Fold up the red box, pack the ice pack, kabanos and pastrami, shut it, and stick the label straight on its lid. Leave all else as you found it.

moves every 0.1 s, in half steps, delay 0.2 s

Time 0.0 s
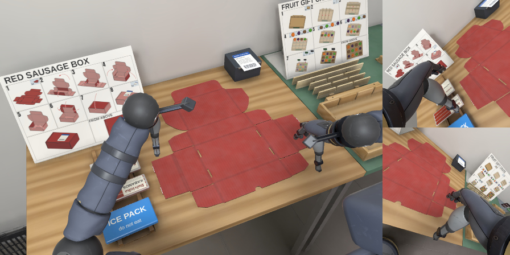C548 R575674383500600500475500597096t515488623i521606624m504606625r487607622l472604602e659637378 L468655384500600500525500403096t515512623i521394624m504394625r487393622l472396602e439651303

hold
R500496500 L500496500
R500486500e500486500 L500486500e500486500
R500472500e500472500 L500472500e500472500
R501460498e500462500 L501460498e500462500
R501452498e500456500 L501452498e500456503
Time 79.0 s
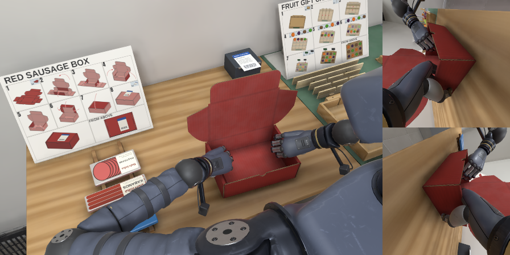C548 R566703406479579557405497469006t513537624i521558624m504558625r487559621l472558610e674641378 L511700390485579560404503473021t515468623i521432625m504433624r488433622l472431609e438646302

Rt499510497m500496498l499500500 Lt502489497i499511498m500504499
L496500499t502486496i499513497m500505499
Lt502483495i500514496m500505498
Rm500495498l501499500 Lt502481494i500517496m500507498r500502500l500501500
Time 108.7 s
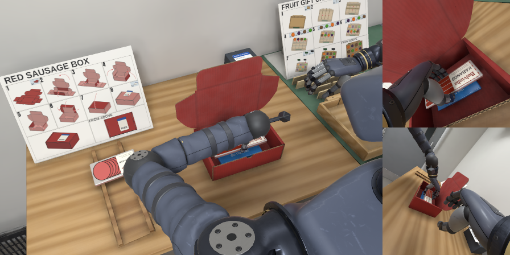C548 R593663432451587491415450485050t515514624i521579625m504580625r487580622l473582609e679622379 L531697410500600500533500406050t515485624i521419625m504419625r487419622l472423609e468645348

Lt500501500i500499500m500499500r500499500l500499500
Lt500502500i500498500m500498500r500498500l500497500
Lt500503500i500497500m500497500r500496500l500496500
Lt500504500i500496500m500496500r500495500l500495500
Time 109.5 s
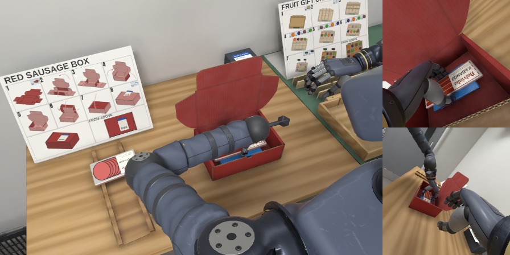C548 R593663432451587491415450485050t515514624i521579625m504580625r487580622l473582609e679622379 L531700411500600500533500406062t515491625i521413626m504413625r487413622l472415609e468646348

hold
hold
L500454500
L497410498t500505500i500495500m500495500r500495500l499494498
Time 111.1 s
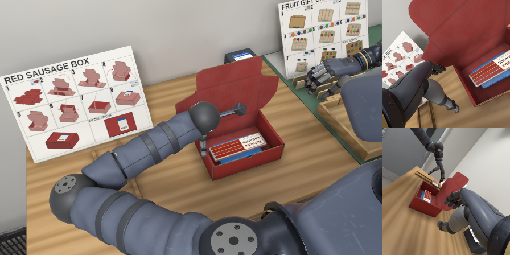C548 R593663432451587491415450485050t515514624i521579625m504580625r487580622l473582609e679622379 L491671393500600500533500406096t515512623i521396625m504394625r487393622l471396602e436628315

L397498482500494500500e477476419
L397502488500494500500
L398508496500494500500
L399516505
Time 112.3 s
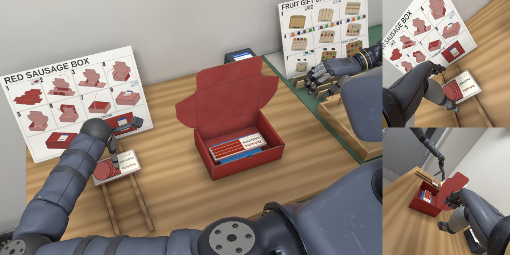C548 R593663432451587491415450485050t515514624i521579625m504580625r487580622l473582609e679622379 L431683393500600500540500408096t515512623i521396625m504394625r487393622l471396602e430625291

Le501506498
L500502497
hold
hold
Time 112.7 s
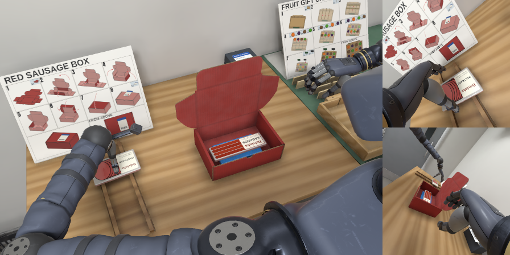C548 R593663432451587491415450485050t515514624i521579625m504580625r487580622l473582609e679622379 L430688393500600500540500408096t515512623i521396625m504394625r487393622l471396602e430626291

L500520500
L500542500500502500500
L500546500
L499540502
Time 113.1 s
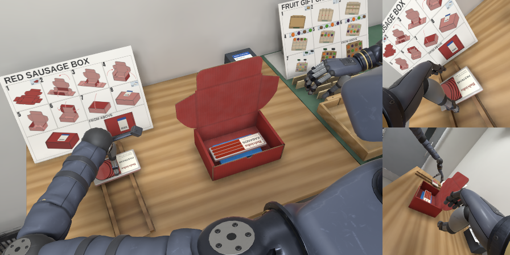C548 R593663432451587491415450485050t515514624i521579625m504580625r487580622l473582609e679622379 L430691393500600500540500408096t515512623i521396625m504394625r487393622l471396602e431627291

L500534500
L501524498
L500512497
L500504500
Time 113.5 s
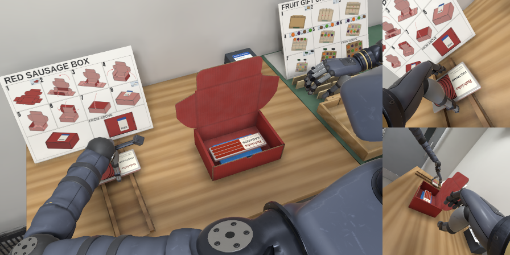C548 R593663432451587491415450485050t515514624i521579625m504580625r487580622l473582609e679622379 L430699393500600500539500408096t515512623i521396625m504394625r487393622l471396602e431630293

hold
L500500500t500496501i500504501m500504500r500504500l501503502
Lt500489502i500511501m500512500r500512500l501509505
Lt500492501i500510500
Lt500496500i500498499m500505500r500504499l500502501
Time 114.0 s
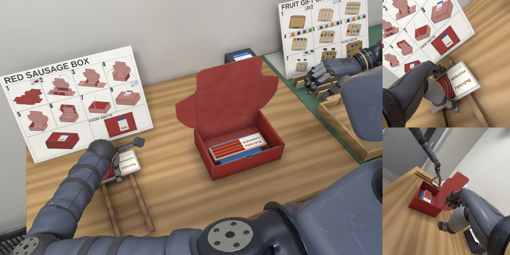C548 R593663432451587491415450485050t515514624i521579625m504580625r487580622l473582609e679622379 L430701393500600500539500408096t515511623i521397625m504395625r487394622l472396603e431631293

Li500496500m500499500r500504500l500502501
Lt500484503i500505502m500502500r500503500l500502501
Lt500470502i500516502m500508500
Lt501460500i499520502m501512500r500505500
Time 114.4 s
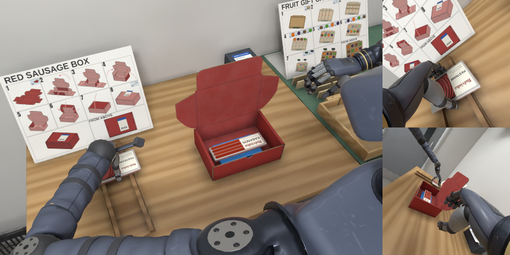C548 R593663432451587491415450485050t515514624i521579625m504580625r487580622l473582609e679622379 L430701393500600500539500408089t515506624i521400626m504403625r487403621l472403606e431631293

Lt501462499r500506501
Lr501507501
hold
hold
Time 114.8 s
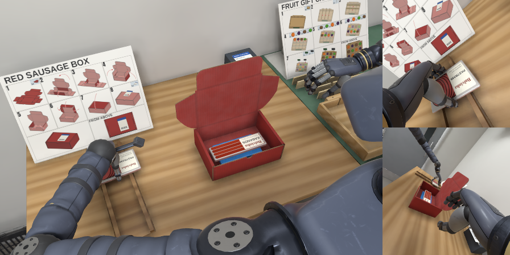C548 R593663432451587491415450485050t515514624i521579625m504580625r487580622l473582609e679622379 L430701393500600500539500408084t516502625i521403626m504403625r487404621l472406607e431631293

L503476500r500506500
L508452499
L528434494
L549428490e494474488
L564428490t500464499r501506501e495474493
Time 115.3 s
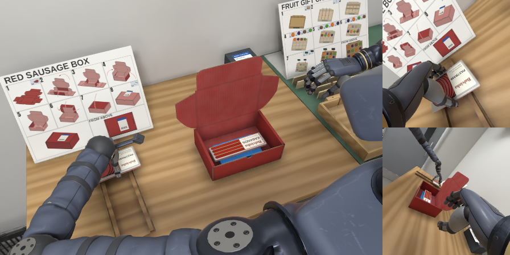C548 R593663432451587491415450485050t515514624i521579625m504580625r487580622l473582609e679622379 L431694393500600500539500408084t516502625i520403626m504403625r487405621l472406607e431628291

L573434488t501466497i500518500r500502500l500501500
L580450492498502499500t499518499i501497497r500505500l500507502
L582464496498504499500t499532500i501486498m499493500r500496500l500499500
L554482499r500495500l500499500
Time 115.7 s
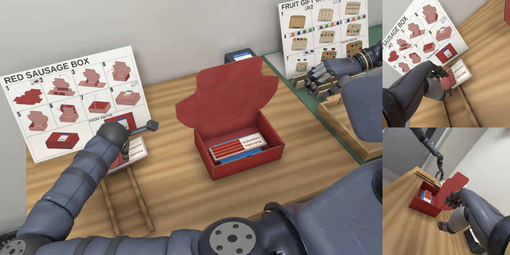C548 R593663432451587491415450485050t515514624i521579625m504580625r487580622l473582609e679622379 L444680390500600501539501408035t516468624i520421628m505414625r488411622l472406608e430624290

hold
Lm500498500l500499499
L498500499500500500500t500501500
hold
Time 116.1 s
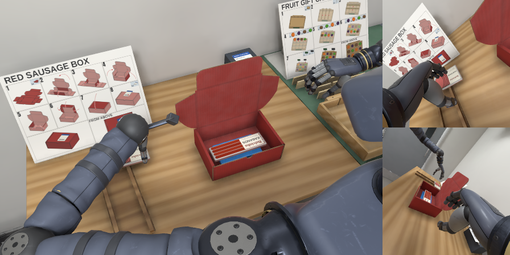C548 R593663432451587491415450485050t515514624i521579625m504580625r487580622l473582609e679622379 L455675390500600500538500407075t515498624i521408626m504408625r488407622l472407608e430624293

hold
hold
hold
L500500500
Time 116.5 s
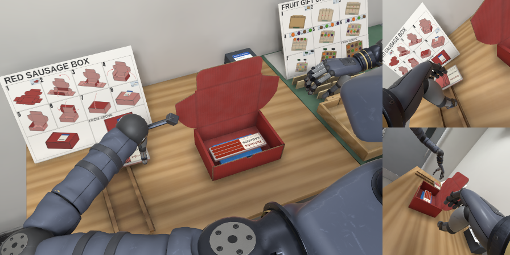C548 R593663432451587491415450485050t515514624i521579625m504580625r487580622l473582609e679622379 L455675390500600500538500407077t515499624i521407626m504407626r488407622l473409609e430624293

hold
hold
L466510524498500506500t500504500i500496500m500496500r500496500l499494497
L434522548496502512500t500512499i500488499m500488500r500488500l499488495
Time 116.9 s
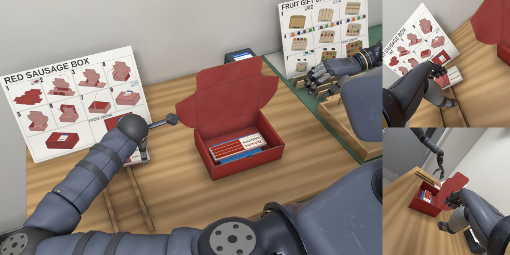C548 R593663432451587491415450485050t515514624i521579625m504580625r487580622l473582609e679622379 L455675390500600500538500407077t515499624i521407626m504407626r488407622l473409609e430624293

L428530553494502513500t500512499i500488499m500487500r500490500l500489495
L436530546496500512500r500492500
L452532531497500508500r500496500l499495497
L467532520499500504500
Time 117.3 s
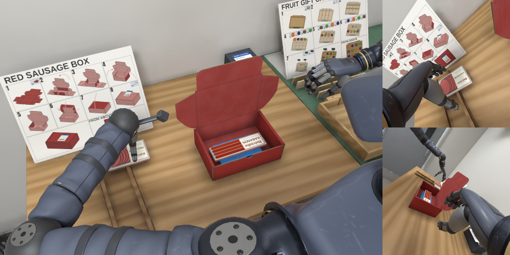C548 R593663432451587491415450485050t515514624i521579625m504580625r487580622l473582609e679622379 L444679398493600497537500407096t515510624i521396625m504397626r488397622l473401605e431626299

L477532513
L484530510
L491522505
L495510503
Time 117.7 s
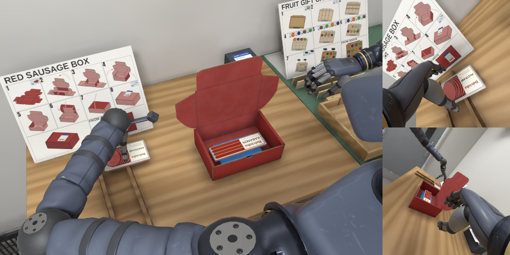C548 R593663432451587491415450485050t515514624i521579625m504580625r487580622l473582609e679622379 L436687403490599495537500407096t515512623i521396625m504393626r487393622l472399604e433630304

hold
L500500500
hold
hold
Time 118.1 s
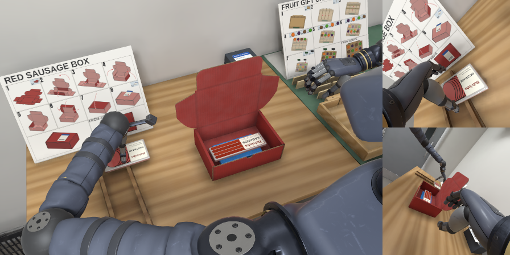C548 R593663432451587491415450485050t515514624i521579625m504580625r487580622l473582609e679622379 L434689404489599496537500407096t515512623i521396625m504393626r487393622l472399604e433630305

hold
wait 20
L491518495502502494500
L483536492506502487500
L482540491506502487500
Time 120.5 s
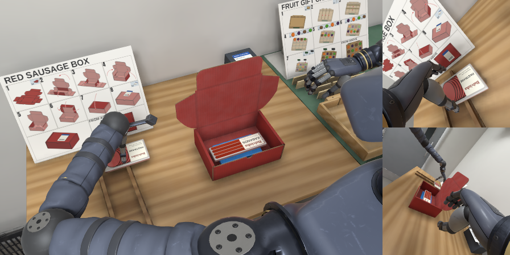C548 R593663432451587491415450485050t515514624i521579625m504580625r487580622l473582609e679622379 L434689404489599496537500407096t515512623i521396625m504393626r487393622l472399604e433630305

L488534493505500491500e499502492
L495528496
L498522499
hold
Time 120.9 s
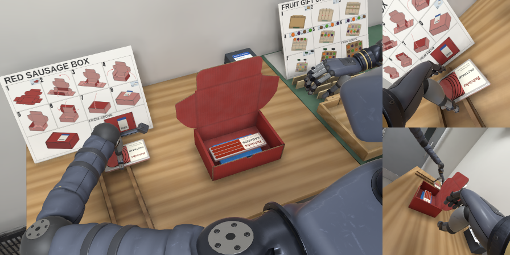C548 R593663432451587491415450485050t515514624i521579625m504580625r487580622l473582609e679622379 L432697403498600499536500407096t515512623i521396625m504393626r488393622l472399604e433632302

L500504500
hold
Lt500491502i500508501m500509500r500509500l500505503
Li500511501m500512500r500512500
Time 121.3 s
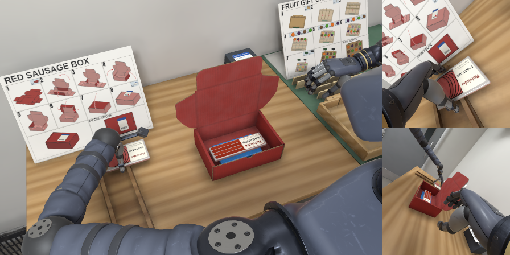C548 R593663432451587491415450485050t515514624i521579625m504580625r487580622l473582609e679622379 L431700403498600500536500407096t515512623i521396625m504393626r488393622l472399604e433633302

Lt500492501m500511500r500510499
Lt500494501i500497499m500498500r500501499l500499500
Lt500478502i500502501m500499500r500499500
Lt501465501i500511503m500504500r500499500
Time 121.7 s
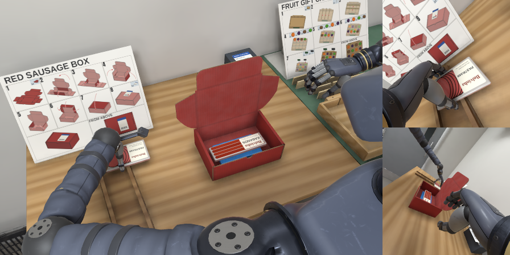C548 R593663432451587491415450485050t515514624i521579625m504580625r487580622l473582609e679622379 L431700403498600500536500407087t515507624i521404626m504404626r488404621l472404607e433633302

Lt501464500i499519503m500510500r500507501
Lt501465498i499522503m500513500l499500500
Lt501466498r501509501
Lm501513500
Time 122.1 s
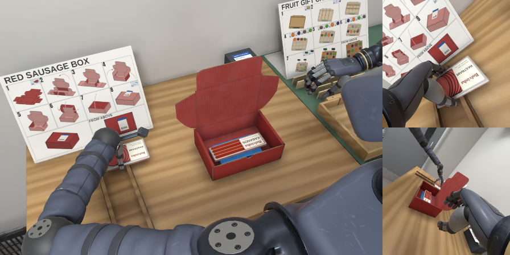C548 R593663432451587491415450485050t515514624i521579625m504580625r487580622l473582609e679622379 L431700403498600500536500407084t515500625i521400626m504401625r487401621l472404606e433633302

Lm501512500l500499500
L501490498
L501472498
L512454494
L530442485t499465498r500508501
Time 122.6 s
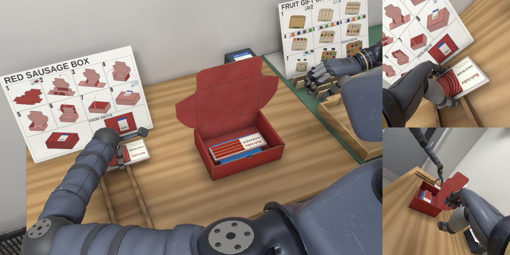C548 R593663432451587491415450485050t515514624i521579625m504580625r487580622l473582609e679622379 L431700402498600499536500407084t516501625i521401626m504402626r488402621l472404607e433632302

L545436475
L559434467
L568438465498502499500
L576448468
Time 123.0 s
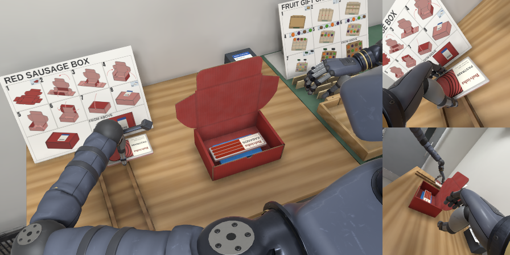C548 R593663432451587491415450485050t515514624i521579625m504580625r487580622l473582609e679622379 L437688399498600500536501407084t516501625i521402626m504402626r487402621l472404607e432629298

L582460473
L589472478500502497500
L594482485t498465498i500520502e503500525
L599492491500502497500e506506541
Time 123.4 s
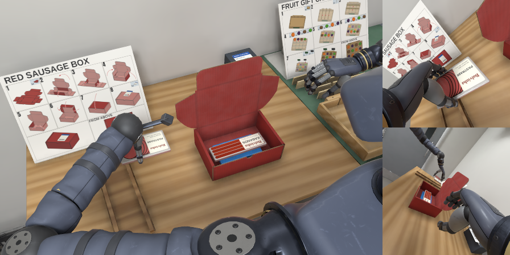C548 R593663432451587491415450485050t515514624i521579625m504580625r487580622l473582609e679622379 L456676391498600500535500406084t516501625i520402626m504402626r487402621l472404607e431626295

L601498498e511514554
L599500507500502500500e516518566
L596502517500502500500e525522578
L597506525e533522587
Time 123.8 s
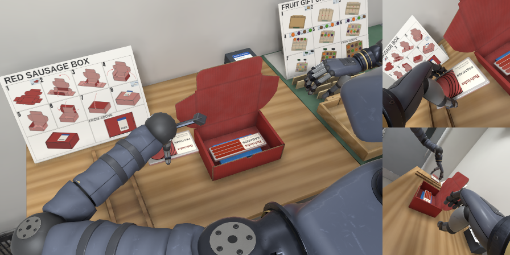C548 R593663432451587491415450485050t515514624i521579625m504580625r487580622l473582609e679622379 L478674390500600500534500406084t514502625i521403627m504403626r487403622l472404607e433628307

L596508533
L593508540
L592510542
L593510540
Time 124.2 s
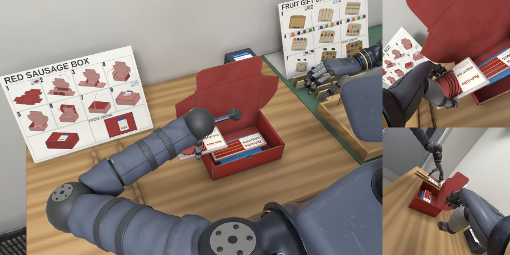C548 R593663432451587491415450485050t515514624i521579625m504580625r487580622l473582609e679622379 L496676395500600500534500406084t514502625i521403627m504403626r487403622l472404607e440632322

L592510539e567512576
L587508538e566506568
L566504529
L534502514
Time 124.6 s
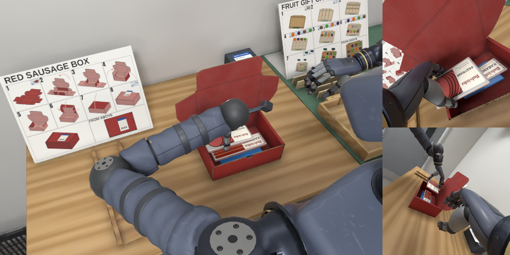C548 R593663432451587491415450485050t515514624i521579625m504580625r487580622l473582609e679622379 L517678404500600500534500406084t514502625i521403627m504403626r487403622l472404607e455637341

L511500506t501464498i499518502r501507501
hold
hold
hold
